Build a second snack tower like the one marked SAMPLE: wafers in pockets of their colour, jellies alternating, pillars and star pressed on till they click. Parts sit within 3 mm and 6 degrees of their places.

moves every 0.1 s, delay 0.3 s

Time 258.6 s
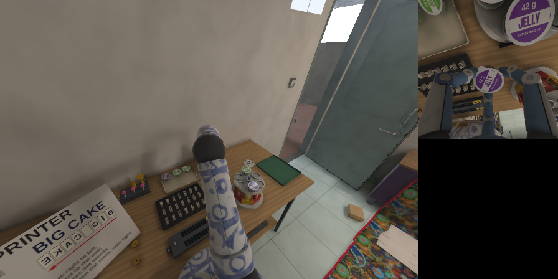C533 R503653406499600501594501467041t500472646i526515646m476514646e500563330

R557490481499532499500
R553493482499530500500
R538500487500522500500
R523505492500513499500
R510504497500506499500
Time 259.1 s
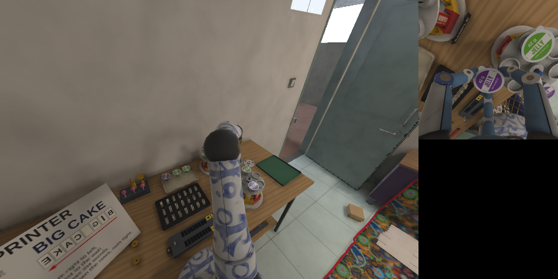C533 R535647396500600502558501419041t500472646i526515646m476514646e509555324

hold
R500500500
hold
hold
R500503500
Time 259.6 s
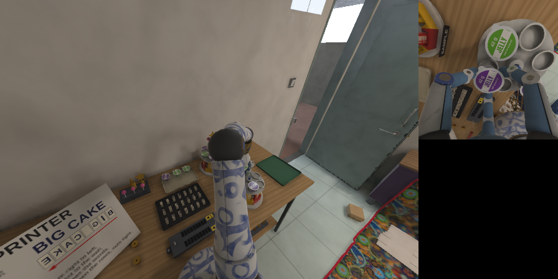C533 R544648393500600502543502410041t500472646i526515646m476514646e512554324

R500508500
R500510500
R500509500
R500507499
R500505499
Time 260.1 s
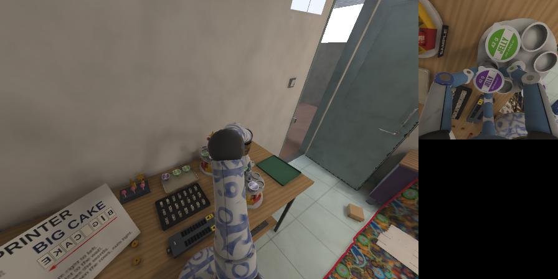C533 R544651393501600502543502410041t500472646i526515646m476514646e512555324

R500503500
hold
hold
hold
R500500500t500504499i494497499m505497499
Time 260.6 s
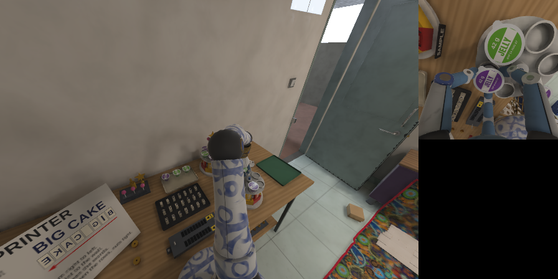C533 R544654393501600502543501410040t500472646i526515646m476514646e512556326

Rt500500501i499500500m501500500
Rt500499500i501500500m499500500
Rt500499500i501501500m499501500
Rt500498499i502501499m498501499
Rt500497500i502501500m498501500
Rt500493500i506503500m494504500
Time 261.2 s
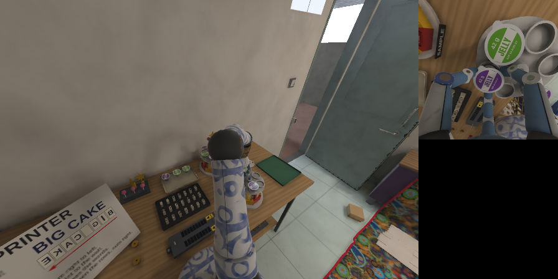C533 R544654393501600502543501410044t500471647i527515647m475515647e512556326

Ri505503500m494504500
Rt500495500m495503500
Ri501501500
hold
hold
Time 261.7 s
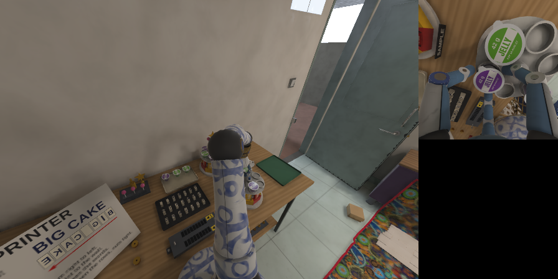C533 R544654393501600502543501410057t500464647i532518646m469518646e512556326

R500493500
R499485500500499501500
R495474502500496501500
R488468507500491501500
R471474515501480501500
R455487521501470502500
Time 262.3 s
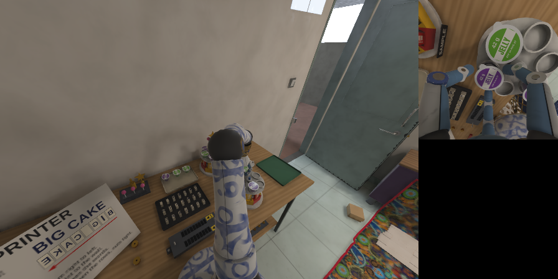C533 R543651393500600502544502410059t500462647i533519646m468519646e512555324

R449497525502466502500
R448502525503465503500
R448504525503464503500
R448505525503464502500
R448505525504465502500
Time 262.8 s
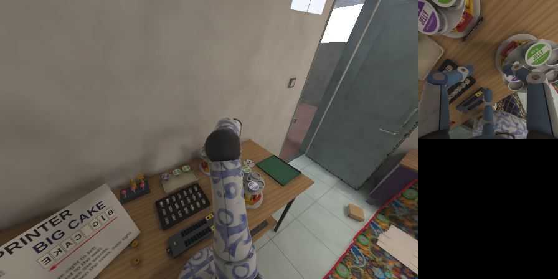C533 R526640401497600503576505435059t500462647i533519646m468519646e509555324

R447504525505465503500
R448504525506464503500
R448505525506464502500
R448506525507465502500
R448507525507465502500
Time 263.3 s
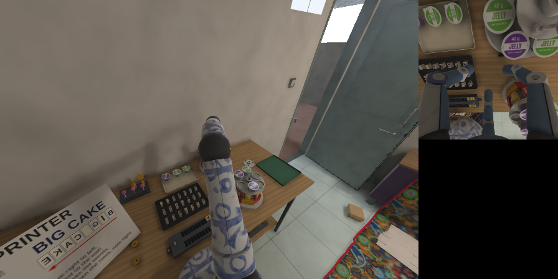C533 R497642415491599505600510497059t500462647i533519646m468519646e504563332

R451514524507467501500
R454524523507470501500
R466537517505477501500
R480546510504486501500
R491550505503494501500
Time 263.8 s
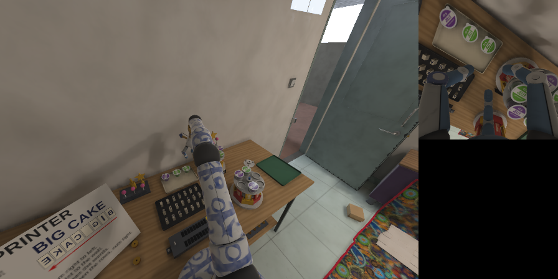C533 R469646428484598508580508560059t500462647i533519646m468519646e497582344

R497550502501498501500
R500540501
R501526500
R501511500
R500503500
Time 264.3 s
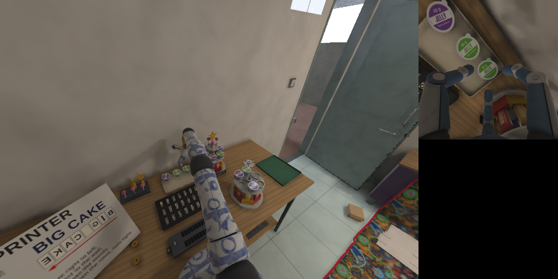C533 R459669433482598509563505578059t500462647i533519646m468519646e493599350

hold
hold
R501512501
R502522501501500501500t500503500i498499500m502499500
R501517501t500505500i496498500m504498500
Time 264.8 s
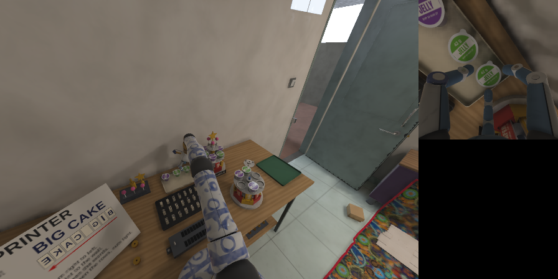C533 R459676433481598509563505578059t500462647i533519646m468519646e493601350

hold
Rt500505500i496498500m504498500
Rt500505500i496498500m503498500
Rt500505500i496498500m503498500
Rt500505500i497498500m503498500
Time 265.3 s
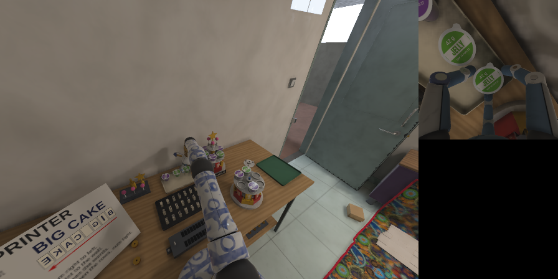C533 R459683433480598510563505578052t500466646i530517646m471517646e493604351

Rt500499500i501500500m503498500
Rt500502499i498498499m501499499
Rt500505498i494496498m505497498
Rt500510497i489493496m509495497
Ri489493496m510494497
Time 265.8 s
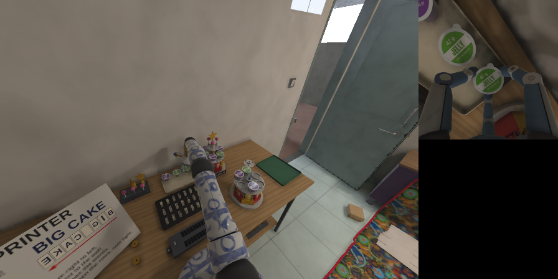C533 R459682433480598510563505578045t500470647i527516647m474515646e493604351

hold
hold
R500493500
R500484500
R501469499
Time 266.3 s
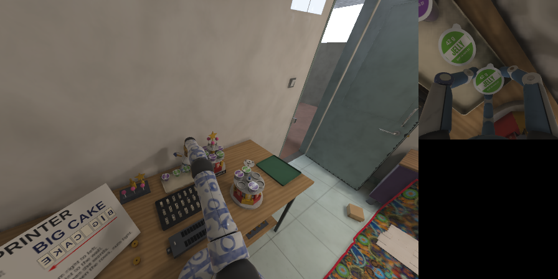C533 R459683433480598510563505578042t500472646i526515646m475515646e493604351

R502455499500501500500
R508448496499503499500
R517448492499506499500
R532457485498512499500
R545467479497517499500
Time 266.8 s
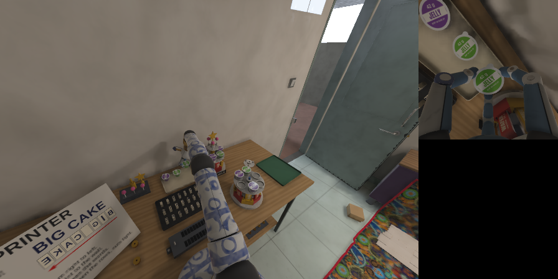C533 R460667433481598510564504577042t500472646i526515646m475515646e494597349

R554478474497520498500
R558486472498522498500
R559488472498523498500
R559489472498523498500
R558489472498522498500
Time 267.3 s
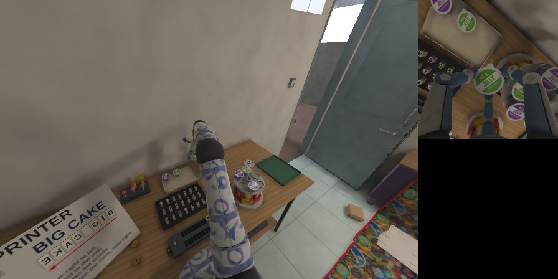C533 R482649423486598512583505556042t500472646i526515646m475515646e501572339

R558489472498522499500
R559489472498523499500
R559490472499523498500
R559490472499523498500e516484479
R560489472500523499500
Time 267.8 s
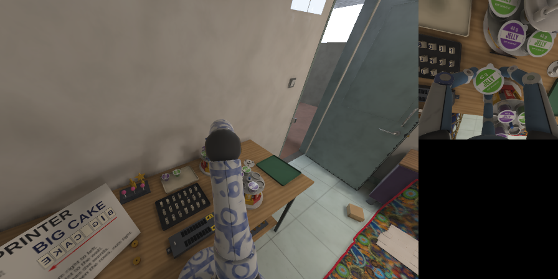C533 R513643408493599515598505517042t500472646i526515646m475515646e510555324

R560489472500522499500
R559490472500522499500
R558492473501522499500
R556497474502521499500
R548512477501519499500
